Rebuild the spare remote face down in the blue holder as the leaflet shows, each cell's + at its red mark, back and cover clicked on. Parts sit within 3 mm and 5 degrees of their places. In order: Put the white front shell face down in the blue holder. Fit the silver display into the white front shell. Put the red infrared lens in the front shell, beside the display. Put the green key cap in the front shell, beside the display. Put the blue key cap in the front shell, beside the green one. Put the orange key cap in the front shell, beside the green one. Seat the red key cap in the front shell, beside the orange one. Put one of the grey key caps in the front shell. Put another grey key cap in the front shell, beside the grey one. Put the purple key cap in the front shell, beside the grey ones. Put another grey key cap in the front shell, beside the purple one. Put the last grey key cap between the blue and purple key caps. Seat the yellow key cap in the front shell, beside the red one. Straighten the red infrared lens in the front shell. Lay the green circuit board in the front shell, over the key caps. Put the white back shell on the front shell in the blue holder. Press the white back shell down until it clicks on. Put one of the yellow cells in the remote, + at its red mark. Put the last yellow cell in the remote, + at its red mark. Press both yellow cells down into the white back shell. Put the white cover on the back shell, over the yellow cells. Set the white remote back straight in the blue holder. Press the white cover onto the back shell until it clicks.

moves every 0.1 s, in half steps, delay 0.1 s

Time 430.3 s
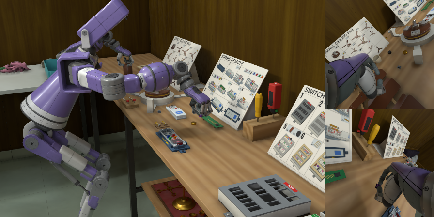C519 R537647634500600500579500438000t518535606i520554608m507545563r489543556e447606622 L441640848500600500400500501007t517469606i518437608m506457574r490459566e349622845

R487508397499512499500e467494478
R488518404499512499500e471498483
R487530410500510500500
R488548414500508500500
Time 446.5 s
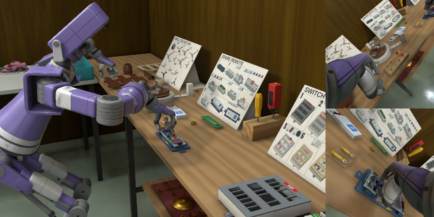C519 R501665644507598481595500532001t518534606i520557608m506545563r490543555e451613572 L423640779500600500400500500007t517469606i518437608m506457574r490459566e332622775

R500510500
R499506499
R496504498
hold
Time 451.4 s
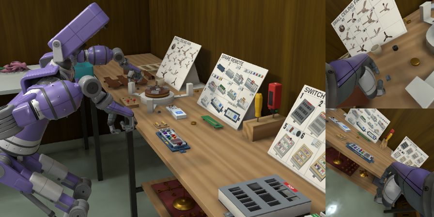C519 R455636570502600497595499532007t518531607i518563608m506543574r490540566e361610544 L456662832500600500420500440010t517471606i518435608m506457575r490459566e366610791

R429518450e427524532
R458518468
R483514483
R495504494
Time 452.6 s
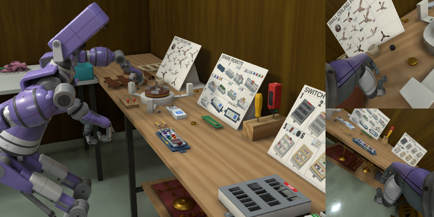C519 R442639561500600499595500532007t518531607i518563608m506543574r490540566e350614549 L459668830501600500419500442010t517471606i518435608m506457575r490459566e369609791

L500518500
L500512500
hold
hold
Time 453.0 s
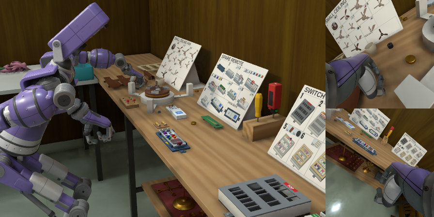C519 R442639561500600499595500532007t518531607i518563608m506543574r490540566e350614549 L459671830501600500419500442010t517471606i518435608m506457575r490459566e369609791

hold
Lt500495500i500505500
hold
Li500505500
Li501505500
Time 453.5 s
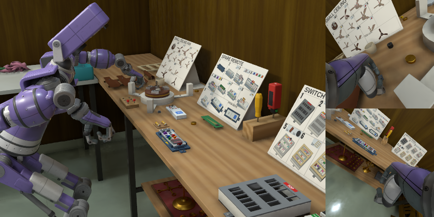C519 R442639561500600499595500532007t518531607i518563608m506543574r490540566e350614549 L459671830501600500419500442004t517467606i518439608m506457574r490459566e369609791

Li500505500
Lt500499500i500505500
Lt500501499i500502498
Lt501497498i501503497m500500497r500500498
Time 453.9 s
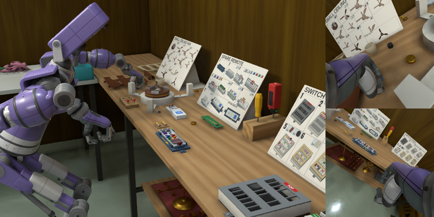C519 R442639561500600499595500532007t518531607i518563608m506543574r490540566e350614549 L459671830501600500419500442001t517466606i518443609m506457574r490459566e369609791

Lt501494497i501506496r500500497
Lt501493497m500500497
Lt500492497i501507497m500500497r500500497
Lm500500497r500500497
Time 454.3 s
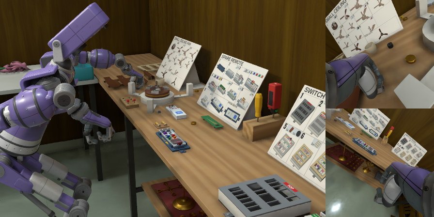C519 R442639561500600499595500532007t518531607i518563608m506543574r490540566e350614549 L459671830501600500419500442001t518466606i518443608m507457571r490459563e369609791

Li502508496m500500497
Lm500500497r500499497
hold
L500500500t501493496m500500497r500499497
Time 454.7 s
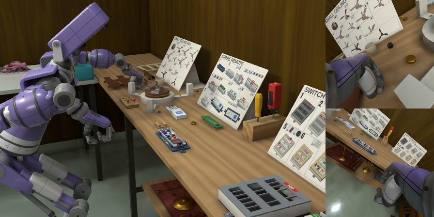C519 R442639561500600499595500532007t518531607i518563608m506543574r490540566e350614549 L459671830501600500419500442001t517465606i519443608m507456567r490459559e369609791

L500498500
L500490500m500500497r500499498
L500476500
L501456499
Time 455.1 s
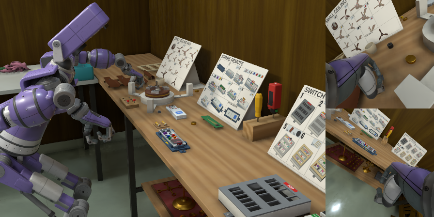C519 R442639561500600499595500532007t518531607i518563608m506543574r490540566e350614549 L459670830501600500419500442001t518465606i520443608m507456564r490458556e369609791

L501436499t501493497m500499499
L500418500
L500412500
L500420500
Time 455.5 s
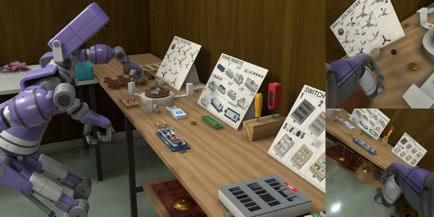C519 R442639561500600499595500532007t518531607i518563608m506543574r490540566e350614549 L459656830501600500419501442001t518465606i520443608m507456563r490457556e368608791

L500440500e508500501
L500464500e507502499
L500484500e506502500
Le503498500
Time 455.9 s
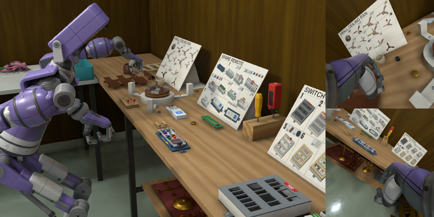C519 R442639561500600499595500532007t518531607i518563608m506543574r490540566e350614549 L459645830501600500419500442001t518465606i520443608m507455563r490457556e369608791

hold
hold
B500499501
B501496502
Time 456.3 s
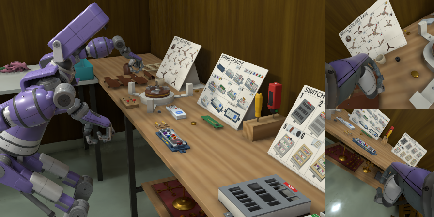C519 R442639561500600499595500532007t518531607i518563608m506543574r490540566e350614549 L459645830501600500419500442001t518465606i520443608m507455563r490457556e369608791

B501491505
B502486508
B503482511
B503478513
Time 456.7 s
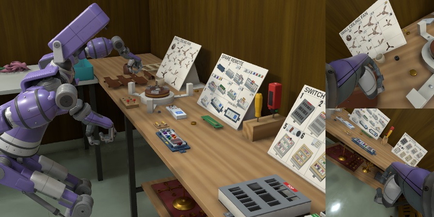C519 R445639558500600499594500534007t518531607i518563608m506543574r490540566e353614544 L456645827501600500420500440001t518465606i520443608m507455563r490457556e367608786

B504473515
B505469517
B505467518
B505465520
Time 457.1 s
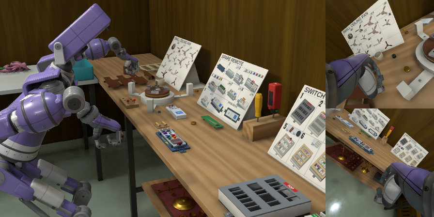C519 R454640550500600499593500538007t518531607i518563608m506543574r490540566e362614531 L452644819501600500423500437001t518465606i520443608m507455563r490457556e365608775

B506463521
B506462522
B506461522
B506461523
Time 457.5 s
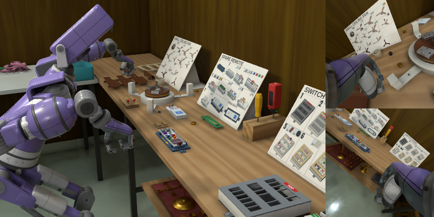C519 R465639541500600499590500544007t518531607i518563608m506543574r490540566e375614516 L446645810501600500427500432001t518465606i520443608m507455563r490457556e362608759

B506462522
B506462521
B506464520
B505467519
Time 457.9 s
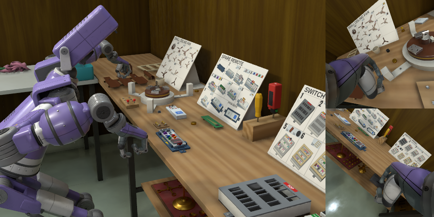C519 R476640532500600499587500549007t518531607i518563608m506543574r490540566e388614502 L441644799501600500431500427001t518465606i520443608m507455563r490457556e360608744

B505470517
B504473515
B503476513
B503481511
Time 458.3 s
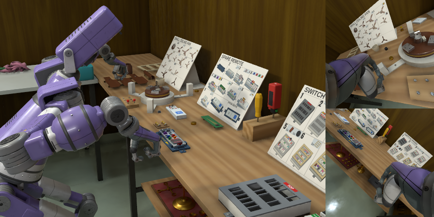C519 R485640526500600500585500553007t518531607i518563608m506543574r490540566e398614492 L437644791501600500435500424001t518465606i520443608m507455563r490457556e359608732

B502485509
B502490506
B501495503
hold
